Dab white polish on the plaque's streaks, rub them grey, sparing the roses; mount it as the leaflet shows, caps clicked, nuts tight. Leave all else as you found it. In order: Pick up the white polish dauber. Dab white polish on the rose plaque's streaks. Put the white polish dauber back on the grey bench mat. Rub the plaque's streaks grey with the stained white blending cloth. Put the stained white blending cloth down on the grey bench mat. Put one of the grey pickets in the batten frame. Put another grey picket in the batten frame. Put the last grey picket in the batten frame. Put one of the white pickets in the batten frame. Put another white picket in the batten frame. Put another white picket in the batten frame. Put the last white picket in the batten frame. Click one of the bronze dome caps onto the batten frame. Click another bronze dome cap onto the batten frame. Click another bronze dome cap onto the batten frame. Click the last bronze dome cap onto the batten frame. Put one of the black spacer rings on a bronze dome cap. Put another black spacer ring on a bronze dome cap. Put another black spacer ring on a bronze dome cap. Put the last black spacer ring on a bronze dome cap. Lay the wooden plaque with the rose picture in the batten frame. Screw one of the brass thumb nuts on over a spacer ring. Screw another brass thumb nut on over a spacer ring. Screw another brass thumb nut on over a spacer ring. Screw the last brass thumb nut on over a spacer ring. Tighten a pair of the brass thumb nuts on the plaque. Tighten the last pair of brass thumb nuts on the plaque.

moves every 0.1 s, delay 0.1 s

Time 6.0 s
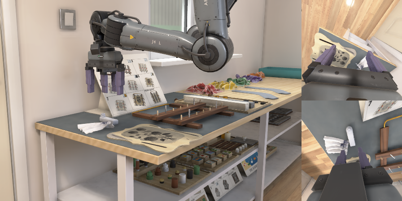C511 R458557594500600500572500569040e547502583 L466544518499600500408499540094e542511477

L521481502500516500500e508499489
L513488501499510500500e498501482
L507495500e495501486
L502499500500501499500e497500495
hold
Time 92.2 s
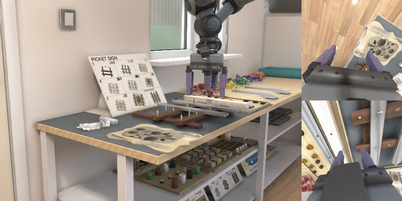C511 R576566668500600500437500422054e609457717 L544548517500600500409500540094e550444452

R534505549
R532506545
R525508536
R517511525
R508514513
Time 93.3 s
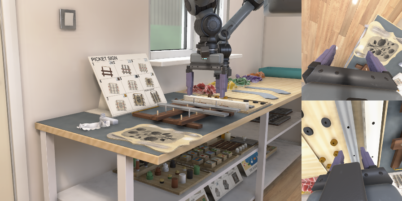C511 R593574694500600500437500422054e639452722 L544548517500600500409500540094e550444453

R500511499
R500516500
R500518500
R499519499e484507499
R499519500
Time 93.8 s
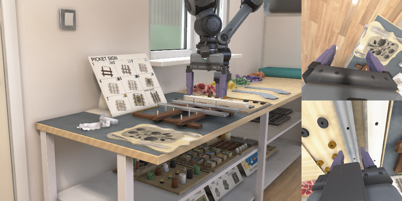C511 R593580693500600500437500422054e636455721 L544548517500600500409500540094e550444453

R499516500
R501513500
R501508500
R499504500
hold
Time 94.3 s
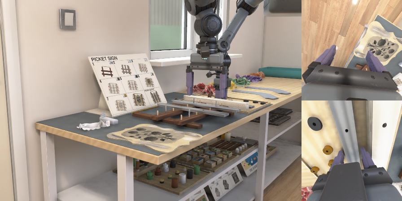C511 R593588693500600500437500422054e630458721 L544548517500600500409500540094e550444453

hold
R501499500500499499476
hold
R499500500500500500500
hold
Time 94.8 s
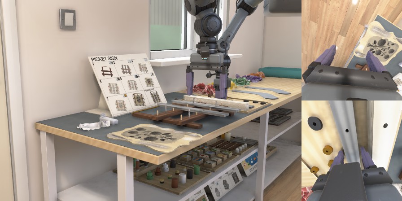C511 R593588693501600500438501422054e629458721 L544548517500600500409500540094e550444453

hold
hold
hold
hold
R500493500
R500484500
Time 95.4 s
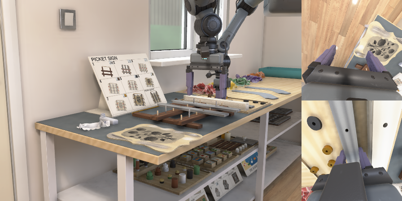C511 R593588693501600500438500422042e629458721 L544548517500600500409500540094e550444453

R500473500
R498465497
R490464486
R480468472
R471475460
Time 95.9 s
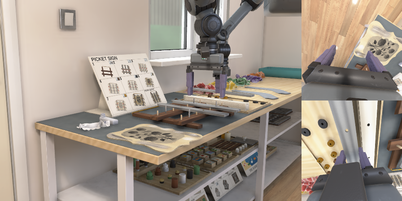C511 R590572689500600500438500422042e636453722 L544548518500600500409500540094e550444453

R466481453e450506496
R464487450e439507491
R463490449
R463492448
R463494448
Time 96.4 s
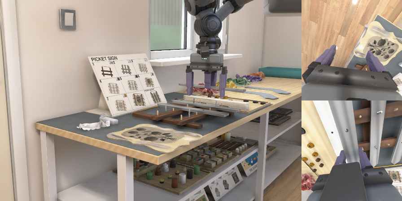C511 R571563663500600500438500422042e610456717 L544548517500600500409500540094e550444453

R463496449500501500500
R464498449e445509462
R464499448e448506458
R463500448
R463502449
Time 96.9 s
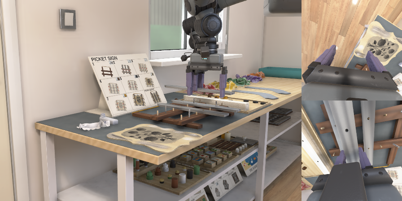C511 R551562634501600500437501422042e578461698 L544548517500600500409500540094e550444453

R464504449
R465506450
R467507454
R473508462
R478510470
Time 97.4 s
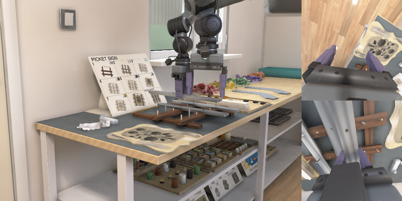C511 R532565607501600500437501422042e560466671 L544548517500600500409500540094e550444453

R485511480
R491511488
R495510495
R498509498
R500507500e500500498
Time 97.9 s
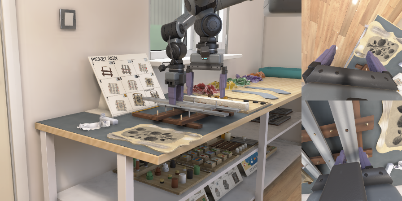C511 R526571599500600500437501422042e557470658 L544548517500600500409500540094e550444453

R501504500
R500502500
hold
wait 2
R499500500
R499501500499501500500
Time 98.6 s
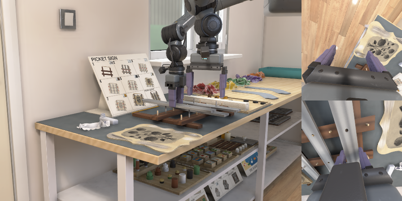C511 R526573599500600500437500422042e557470657 L544548517500600500409500540094e550444453

R500502500
R500503500
R500504500
R500505500
R500505500
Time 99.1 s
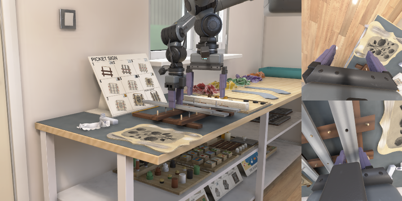C511 R526574599500600499436500423042e557471657 L544548517500600500409500540094e550444453

R500504500
R500504500
R500505500
R500505500
R500505500
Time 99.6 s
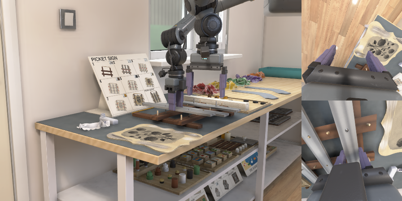C511 R526577599500600499436500423042e557473656 L544548517500600500409500540094e550444453

R500505500
R500505501
R500504501
R500504500
R500505499
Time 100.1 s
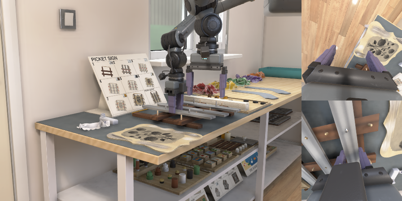C511 R526579599500600499436500423042e558474655 L544548517500600500409500540094e550444453

R500505500
R500505500
R500504500
R500503500
hold
